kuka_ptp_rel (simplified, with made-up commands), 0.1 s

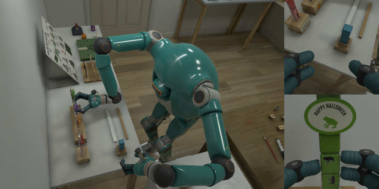R joints 126 30 -139 112 -164 104 64, 611 -151 102, 98 -22 1, -22 -97 4, 21, tips 0 -21 129, 12 18 130, -12 17 130. L joints 52 75 -4 93 -64 89 -146, 504 300 172, 9 -70 -71, -99 -13 0, 47, tips 0 33 145, 12 -32 147, -12 -32 146. Torso joints 406. Base. Camera 759 628 1040, -42 -53 -74, -85 51 11

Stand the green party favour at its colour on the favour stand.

R: PTP_REL {A1 -0.25, A2 -0.91, A3 -0.62, A4 -0.63, A5 0.46, A6 -0.03, A7 0.85}
R: GRIP(6.5)
L: PTP_REL {A1 -0.04, A2 0.06, A3 0.09, A4 0.03, A5 0.06, A6 0.01, A7 0.00}
L: GRIP(47.5)
